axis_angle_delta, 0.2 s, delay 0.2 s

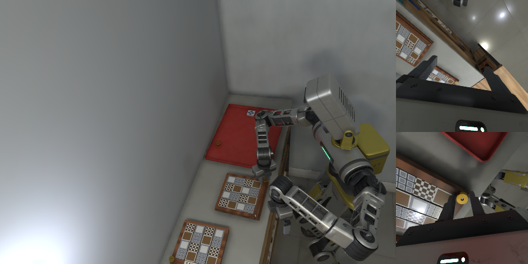R 346 -137 44, 0 0 -100, -98 -20 0, 34. L 401 221 298, 0 0 -100, 0 100 0, 110. Base. Camera 649 830 1466, -2 -71 -71, -97 19 -16

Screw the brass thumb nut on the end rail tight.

right position: 0.0 0.0 -0.1; rotation: 0.00 0.00 1.00 32.6
left position: 0.0 0.0 0.0
